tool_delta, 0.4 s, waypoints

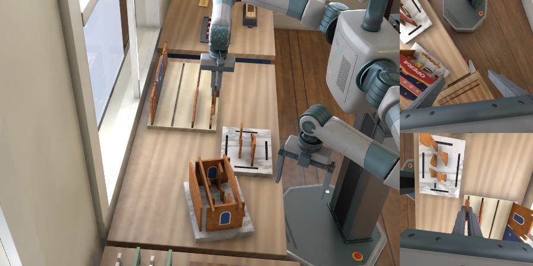R 92 1145 1572, -1 100 0, -100 -1 8, 7. L 332 1086 1021, 0 100 0, 89 0 -46, 128. Base. Camera 1343, 2 65 76, 100 -3 0

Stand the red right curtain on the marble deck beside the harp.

R537362514501500500493 L500500500500500500500 B500500500
